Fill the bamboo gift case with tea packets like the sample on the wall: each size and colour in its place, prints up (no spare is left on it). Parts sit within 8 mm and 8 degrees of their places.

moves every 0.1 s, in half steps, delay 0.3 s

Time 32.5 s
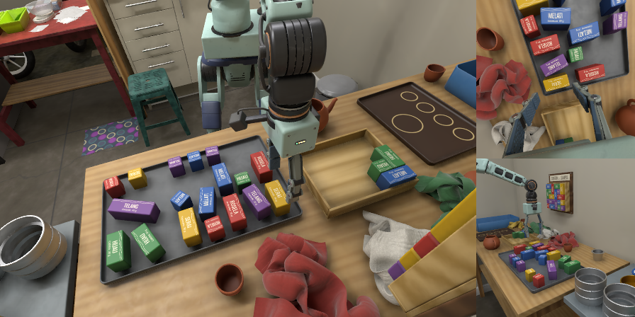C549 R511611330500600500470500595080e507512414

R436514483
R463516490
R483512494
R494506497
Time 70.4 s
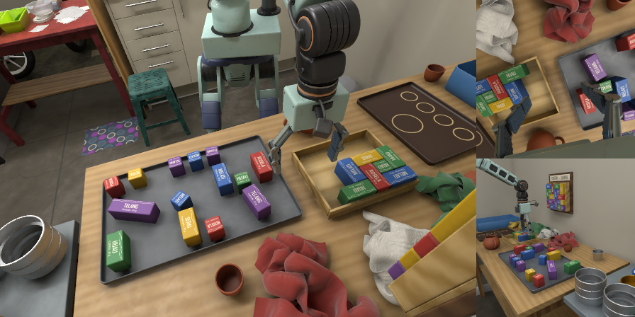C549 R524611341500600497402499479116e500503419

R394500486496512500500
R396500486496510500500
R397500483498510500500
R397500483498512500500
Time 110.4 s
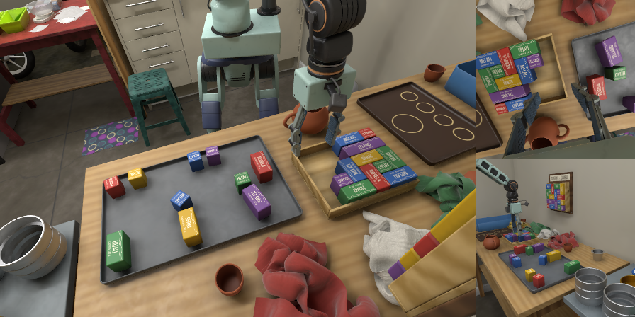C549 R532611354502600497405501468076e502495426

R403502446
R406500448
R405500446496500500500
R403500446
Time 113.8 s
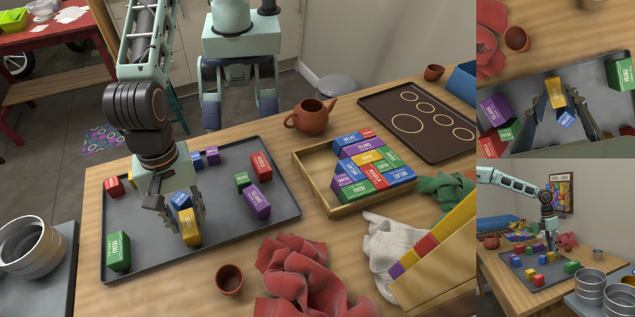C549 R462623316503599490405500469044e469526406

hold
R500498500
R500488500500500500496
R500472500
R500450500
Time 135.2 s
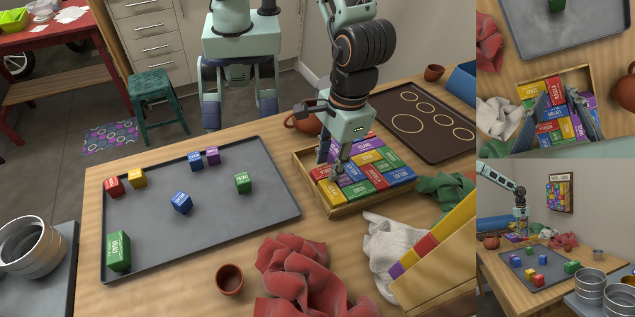C549 R542620345500600500469500595044e520509420

R427472514
R408484520
R396492522
R396496522
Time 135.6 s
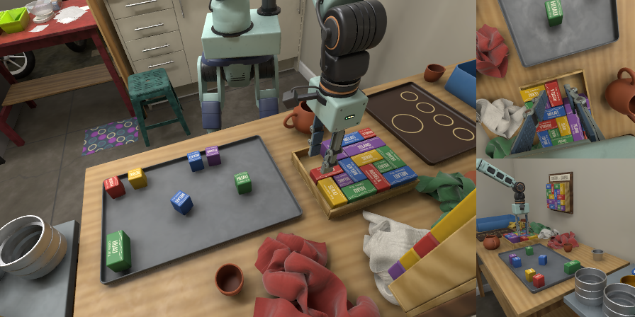C549 R535613347500600499469500595044e516504422

R398500522
R396500522
R398500522
R398500524
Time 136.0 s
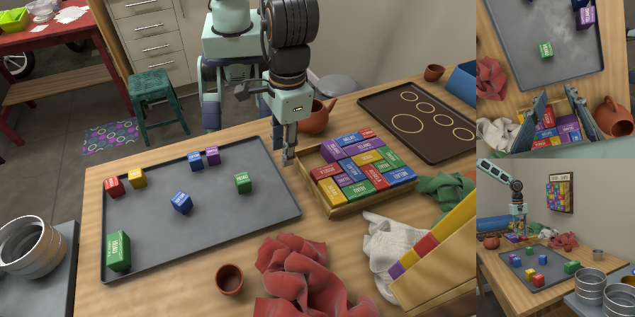C549 R513611352500600499469501595044e506496426

R398500522
R396500522
R398504522
R402506521
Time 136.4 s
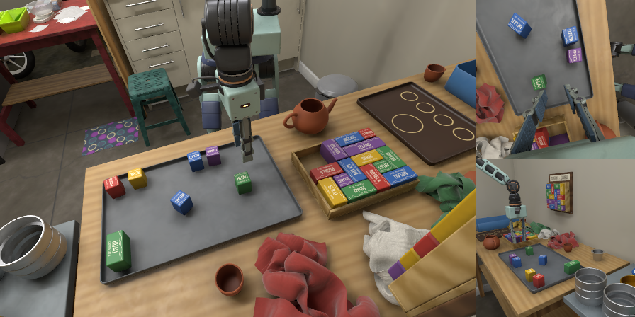C549 R491611357500600500469500595044e496492429

R411508518
R427510516
R453514511
R476514505
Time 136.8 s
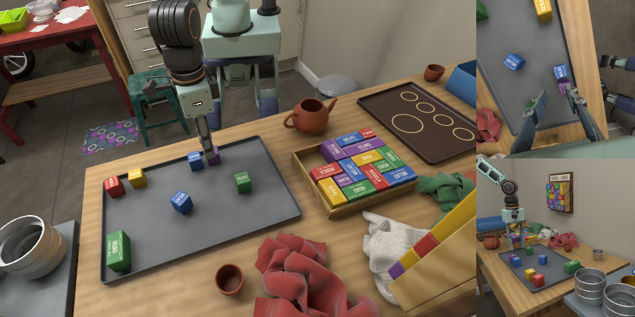C549 R469612361500600500469500595044e486490430

R490508501
R496504500
hold
hold
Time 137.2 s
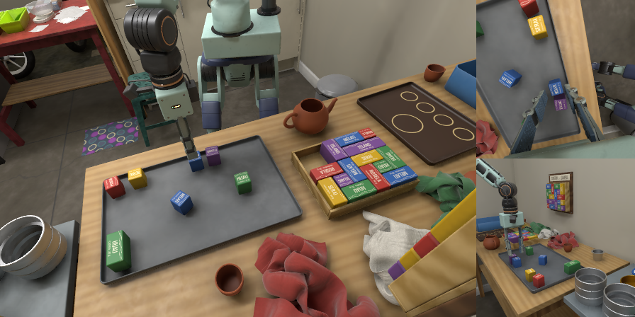C549 R459615363500600500469500595044e481491430

hold
R502508500500498500500
R504516500
R504526502500498500500
R502532502
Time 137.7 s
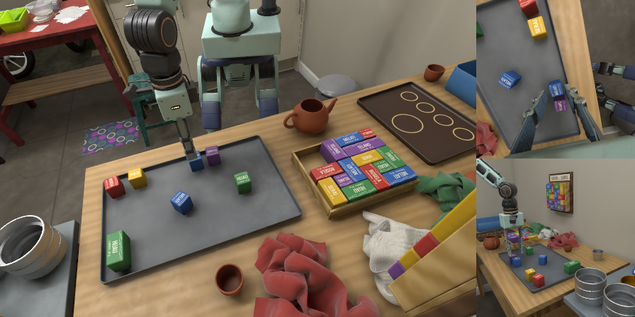C549 R459615363500600500469500595044e481491429

R500530500
R500522500
R500510500
hold
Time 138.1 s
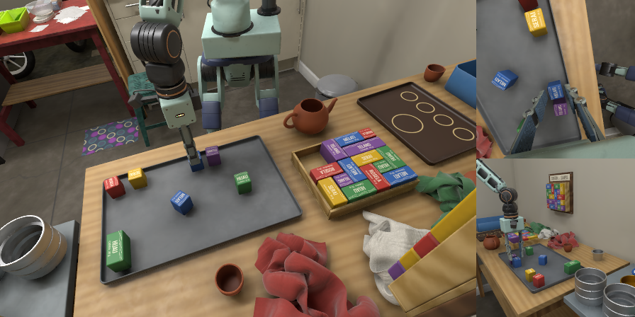C549 R460621364500600500468500595044e481493427

R500500500
hold
R500500500500500500487
hold
hold
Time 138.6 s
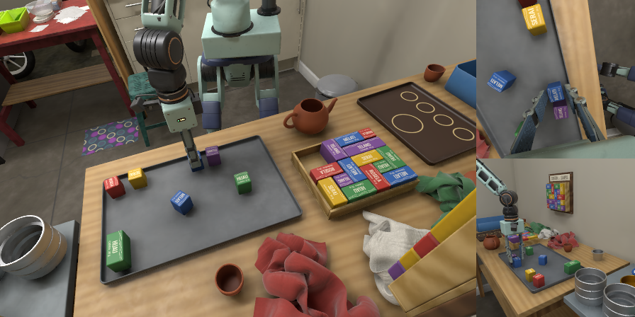C549 R460623364500600500468500595044e480494426

hold
R500498500
R500488500500500500496
R500472500
R502448500
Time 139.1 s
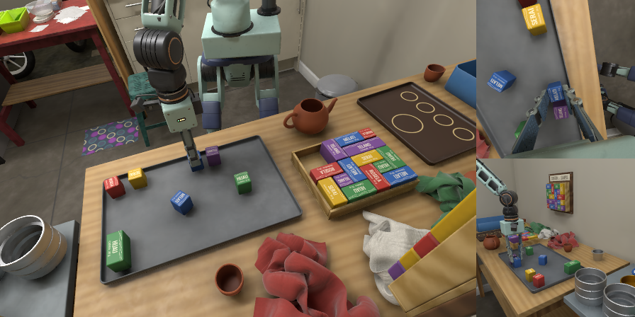C549 R460623364500600500468500595034e480494426

R506430499
R530430497
R556440494
R582462493
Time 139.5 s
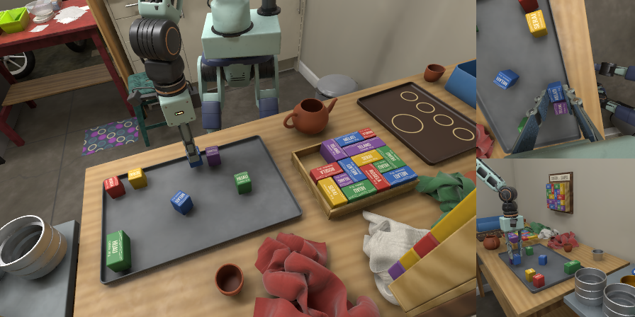C549 R460617364500600500468500595034e481491429

R596478491
R600490491
R604496490
R606500490
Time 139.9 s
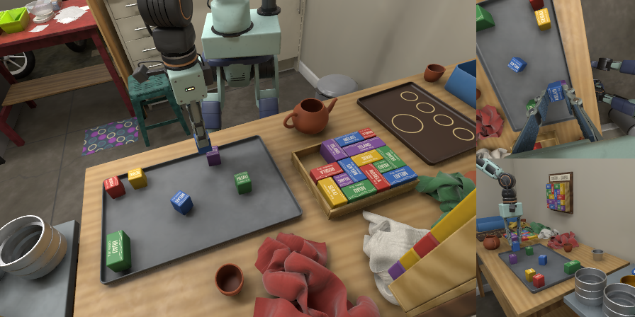C549 R471604363500600500468500595034e487486435

R603500488
R603500488
R602502491502500498500
R602502491
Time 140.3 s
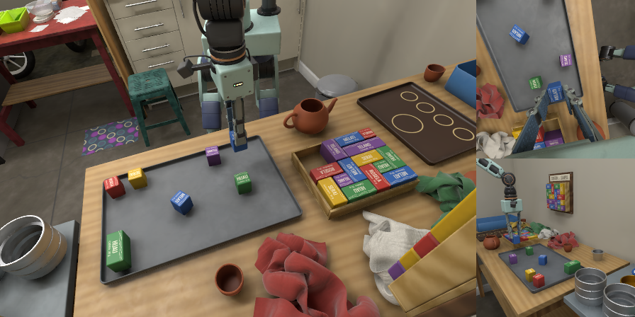C549 R493603360499600500468500595034e496487435

R604502490
R602506491
R600510491
R586516492500502500500
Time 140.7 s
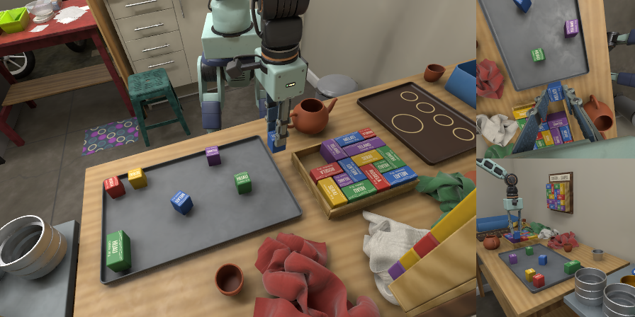C549 R516603358500600501468499595034e505490433

R570520494
R542520495
R516518498
R504510500
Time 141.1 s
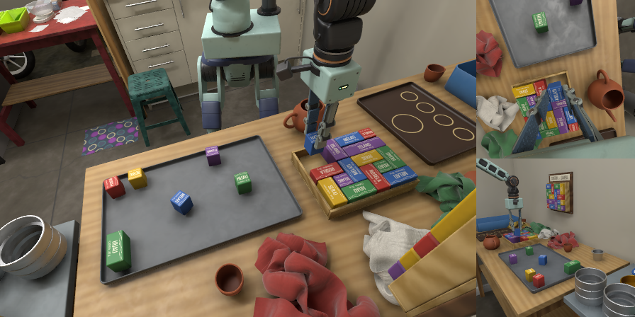C549 R537605356499600501468499595034e514495430

R502506500
hold
hold
hold
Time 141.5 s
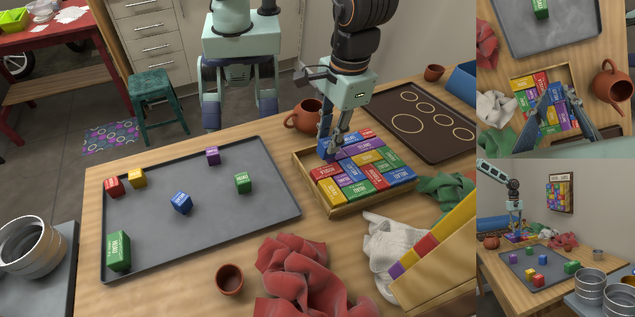C549 R543609355500600501469499595034e517498428

R500508500
R500516500498500502500
R502522500
R502524500500500502500
R502528498
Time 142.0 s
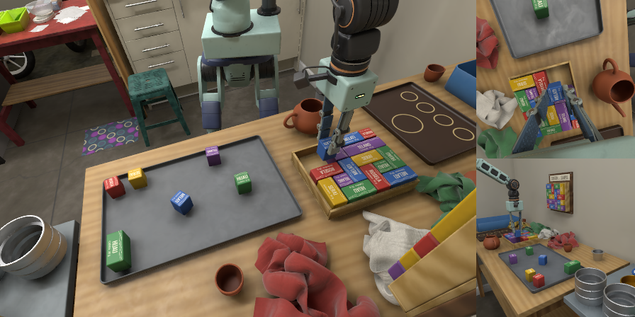C549 R543610355500600501469499595034e517499428

R504528498
R506526497
R504520498
R502512498
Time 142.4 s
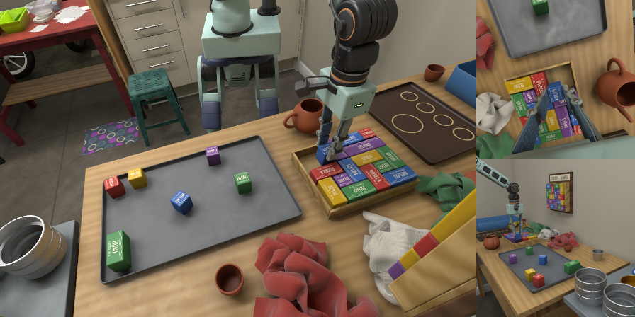C549 R543615355498600501469499595034e519501427

R500506500
R500502500
hold
hold
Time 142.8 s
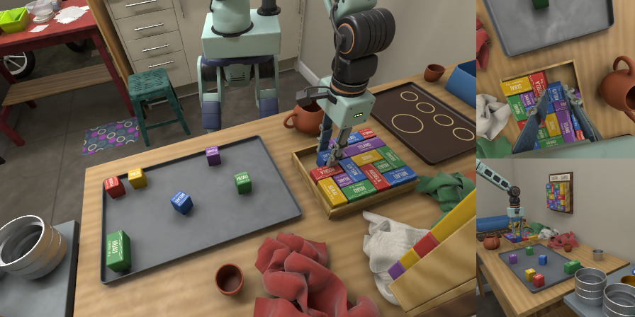C549 R544620355498600501469499595034e520504425

R500502500500498500510
hold
R500502500500500500500
hold
R500494500
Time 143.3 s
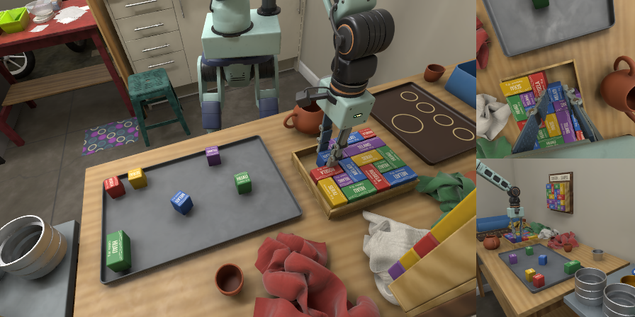C549 R544620355499600500468499595035e520504425

R500482500
R488470499
R466464498
R435468497
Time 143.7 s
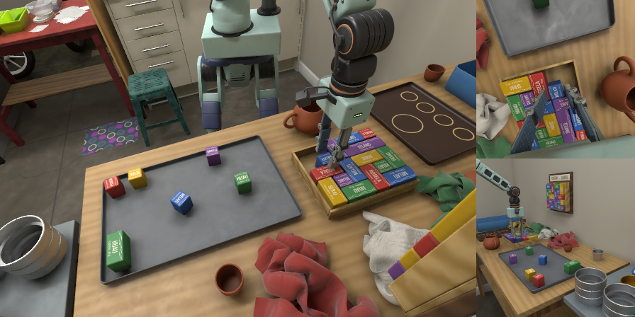C549 R544620355499600500468499595044e520503425

R411478498
R397488496e444478500
R393496496
R393500496
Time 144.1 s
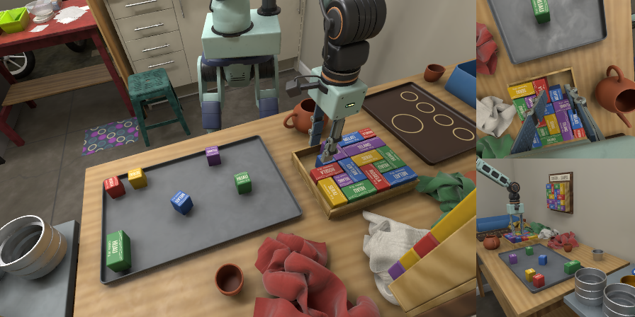C549 R537613354498600500468499595044e516499427

R393500496
R393500496500502500500
R393500496
R393500498
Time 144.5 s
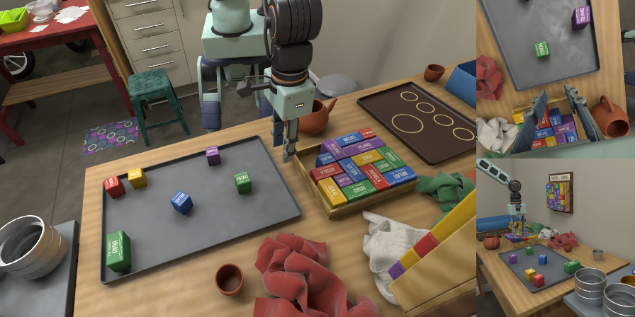C549 R514611354499600500468499595044e504495427

R395500498500500500500
R391500496
R393500496
R393500496
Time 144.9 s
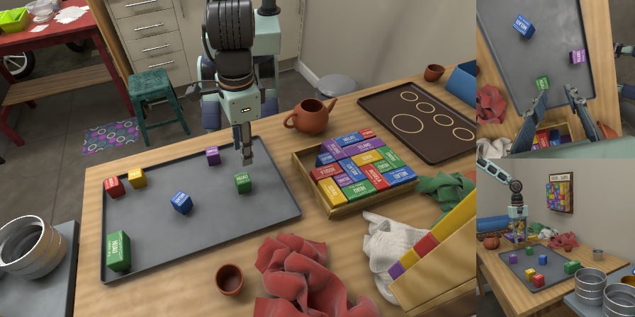C549 R490611353499600500469500595044e494493427

R393500498
R393500498
R393500498
R391502496
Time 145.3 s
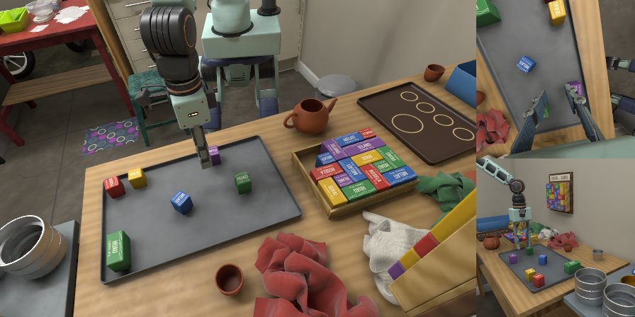C549 R467611353500600500469500595044e483495425

R391506496
R401508497
R415510497
R436512499
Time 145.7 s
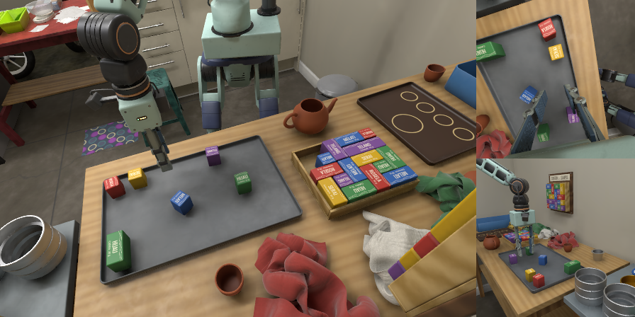C549 R443611352500600500469499595044e473499423

R460514499498502500500
R482512498
R496506498500500500500
hold
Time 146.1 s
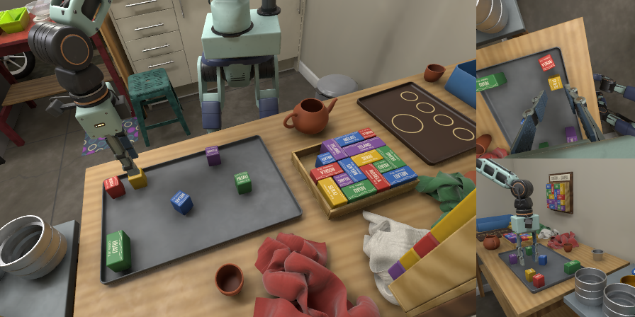C549 R425614352500600501469499595044e463505420

hold
R502508500500498500500
R504518500
R502528500500498500500
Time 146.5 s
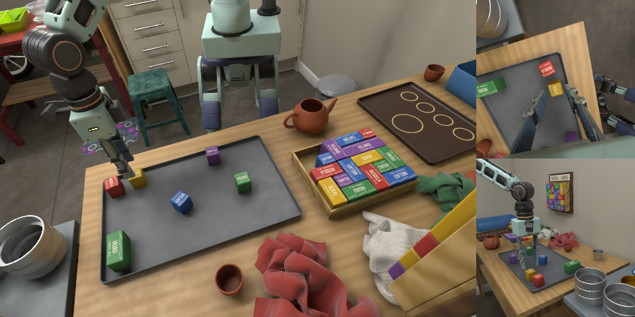C549 R422615351500600500469500595044e461506420

R502530500
R502528502
R502522500
R500510500
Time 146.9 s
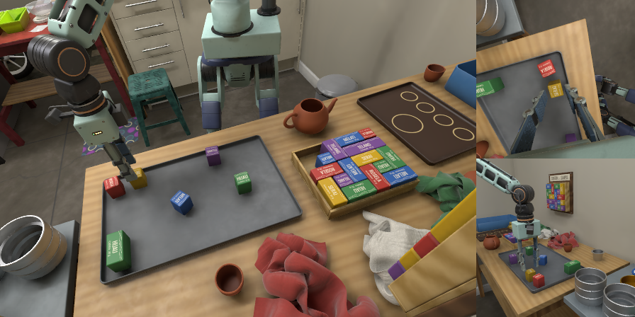C549 R423619351500600500468500595044e461507419

hold
R500500500
hold
R500500500500500500487
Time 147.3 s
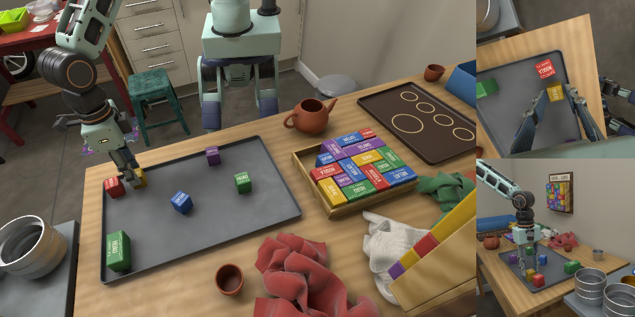C549 R423623352500600500468500595044e461509418

hold
hold
hold
R500498500
R500486500
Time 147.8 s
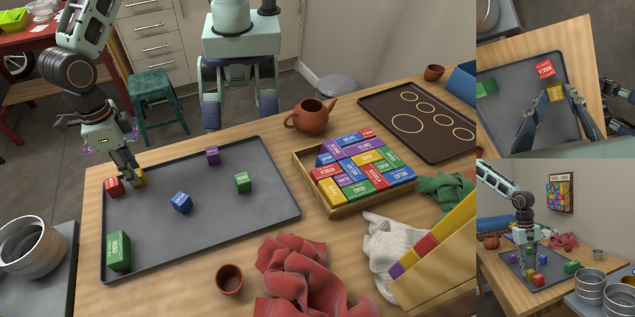C549 R423623352500600500468500595038e461509418

R500470500500500500496
R502444500
R508428499
R534430500
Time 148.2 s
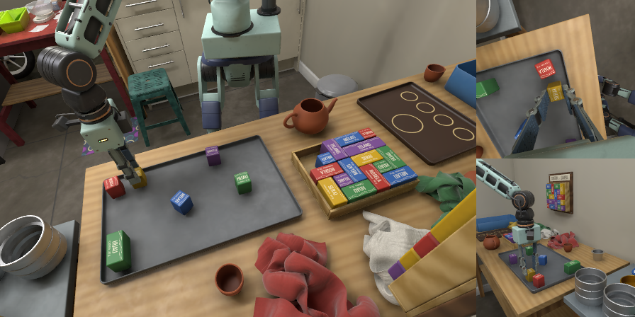C549 R423622352500600500468500595034e461509418

R564444501
R589464500
R603480502
R607492502502500500500
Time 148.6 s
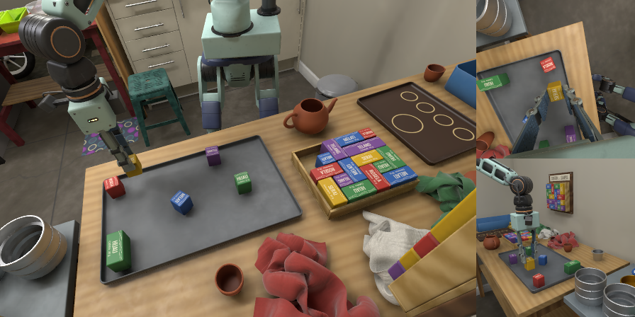C549 R426608352500600500468500595034e464502422

R607496500
R607500500
R607500502
R609500502
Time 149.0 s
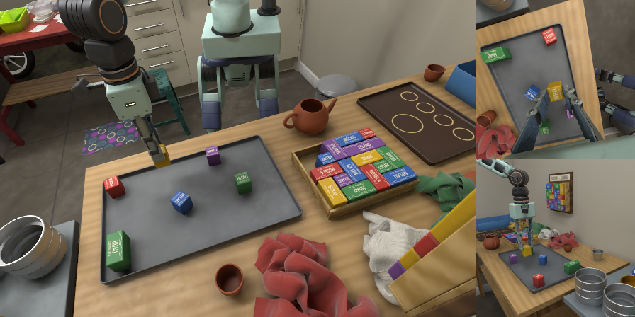C549 R447603352500600500468500595034e475495426

R609500502
R609500502
R609500502
R605500502
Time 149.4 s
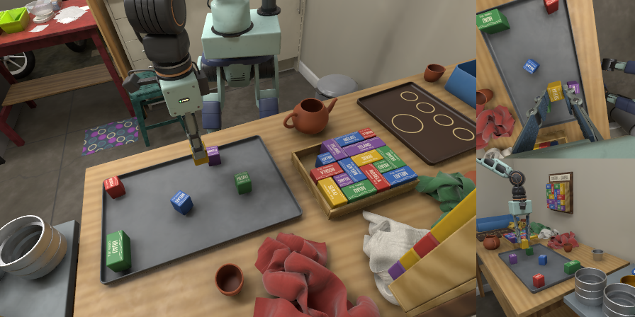C549 R471603352500600500468500595034e486492428

R607500502
R607502502
R609502502
R607504500e538514494
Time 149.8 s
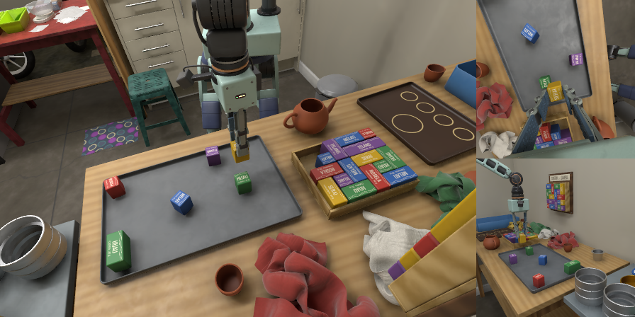C549 R494603352499600500468499595034e496491429

R605508500e537518490
R591518500
R575522502
R544522501
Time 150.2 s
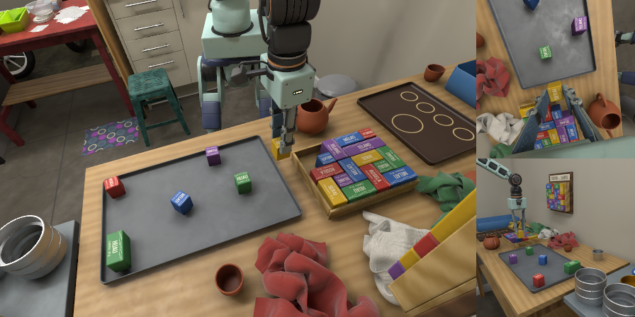C549 R518603352499600501468499595034e505493429

R518518500
R504512500
R502506500
R500502500502500500500
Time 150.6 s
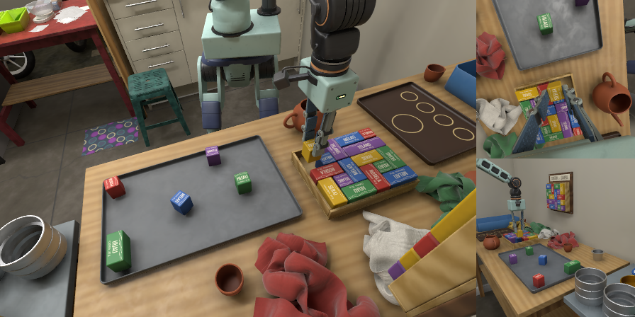C549 R534607353499600501468499595034e512497427

hold
hold
hold
R502506502500500502500
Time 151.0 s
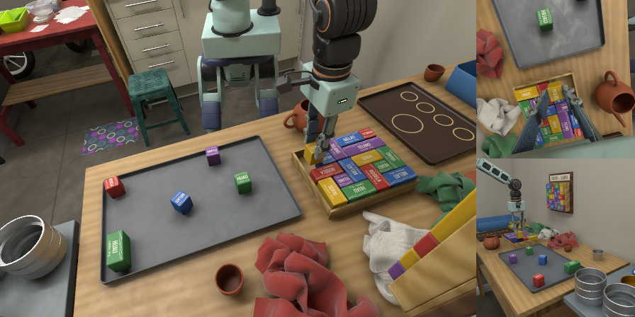C549 R535609353500600501468499595034e512498426

R502514504
R502520502
R500524500
R500528498
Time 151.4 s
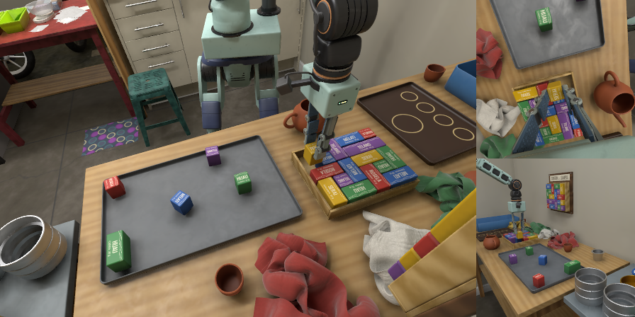C549 R535610353499600501468498595034e513499426

R502530496498500500500
R502526496
R502520498
R500512498
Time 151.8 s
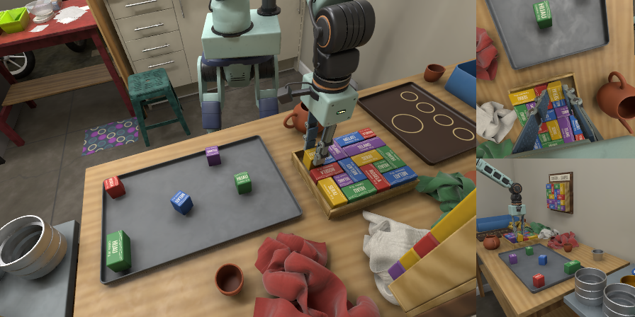C549 R535616353499600501468498595034e514501424

R500506500
R500502500
hold
hold
